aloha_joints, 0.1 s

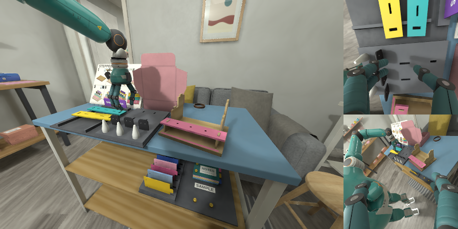R joints 70 62 -13 111 125 -82 97, 381 -94 412, -8 83 -55, 88 -20 -43, 126, tips 0 -75 146, 12 74 147, -12 74 147. L joints 88 107 -101 99 -76 64 27, 359 549 94, -2 1 -100, 94 35 -1, 53, tips 0 36 145, 12 -34 146, -12 -35 147. Torso joints 467. Base. Head 46 23. Camera 172 66 252, 64 66 -40, 72 -70 0
[1.541, 1.860, -1.762, 1.725, -1.330, 1.119, 0.469, 0.42, 0.000, 0.036, 0.145, 0.012, -0.034, 0.146, -0.012, -0.035, 0.147, 1.228, 1.075, -0.229, 1.937, 2.175, -1.430, 1.686, 1.00, 0.000, -0.075, 0.146, 0.012, 0.074, 0.147, -0.012, 0.074, 0.147, 0.467, 0.000, 0.000, 0.000, 0.800, 0.409]

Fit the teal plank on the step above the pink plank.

[1.487, 1.882, -1.766, 1.578, -1.250, 1.111, 0.297, 0.43, 0.000, 0.036, 0.145, 0.012, -0.035, 0.146, -0.012, -0.035, 0.147, 1.228, 1.075, -0.229, 1.937, 2.175, -1.430, 1.686, 1.00, 0.000, -0.075, 0.146, 0.012, 0.074, 0.147, -0.012, 0.074, 0.147, 0.467, 0.000, 0.000, 0.000, 0.800, 0.409]
